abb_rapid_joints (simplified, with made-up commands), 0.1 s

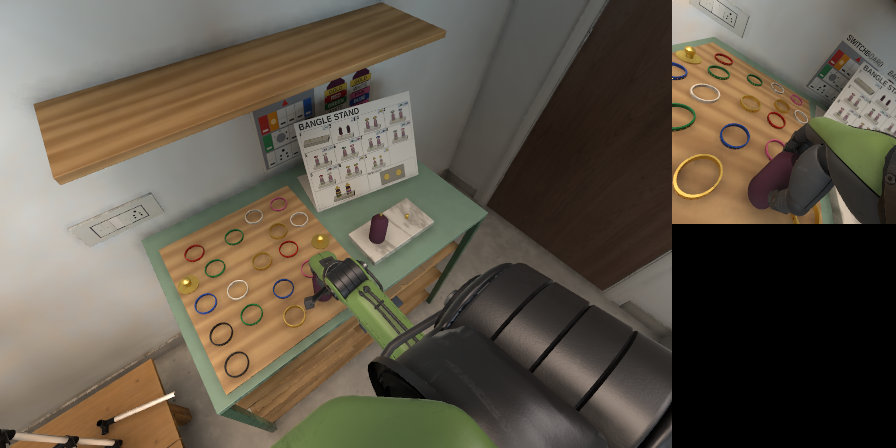R joints -12 11 108 -59 18, 419 -229 93, 0 0 -100, 98 -21 0, 43, tips 15 21 124, 21 79 126, 3 78 125, -13 74 122. Torso joints 860. Base. Head -37 53. Camera 110 -44 827, 48 -36 -80, -60 -80 0
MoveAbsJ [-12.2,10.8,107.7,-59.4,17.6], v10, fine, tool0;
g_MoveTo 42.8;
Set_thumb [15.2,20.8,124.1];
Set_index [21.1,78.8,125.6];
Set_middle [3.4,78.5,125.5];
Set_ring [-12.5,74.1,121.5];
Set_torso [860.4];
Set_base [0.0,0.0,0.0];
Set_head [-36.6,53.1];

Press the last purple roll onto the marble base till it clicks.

MoveAbsJ [-10.1,12.9,112.2,-68.0,20.9], v400, fine, tool0;
g_MoveTo 27.8;
Set_thumb [18.2,54.8,112.1];
Set_index [20.3,52.9,119.5];
Set_middle [4.6,61.8,121.5];
Set_ring [-12.5,70.6,121.5];
